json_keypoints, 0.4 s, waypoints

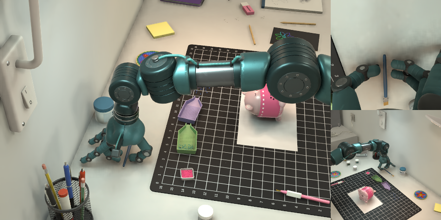R 410 -707 804, 3 -6 -100, 44 -90 7, 18, tips 0 -19 128, 35 99 132, 12 16 130, -12 16 130, -35 98 134. Camera 1070 -116 1741, -62 -43 -66, -58 82 0
{"arm": {"points": [406.0, -699.4, 923.5, 401.6, -690.2, 802.5, 418.1, -723.9, 805.1], "thumb": [0.0, -19.4, 128.3], "index": [34.5, 99.2, 132.2], "middle": [11.5, 16.5, 130.4], "ring": [-11.5, 16.5, 130.4], "little": [-34.5, 97.5, 133.6]}}

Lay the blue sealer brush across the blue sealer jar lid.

{"arm": {"points": [405.4, -699.7, 919.1, 401.3, -690.8, 798.1, 417.4, -723.9, 800.7], "thumb": [0.0, -19.5, 128.0], "index": [34.5, 102.7, 128.6], "middle": [11.5, 15.9, 130.6], "ring": [-11.5, 15.9, 130.6], "little": [-34.5, 101.7, 129.4]}}
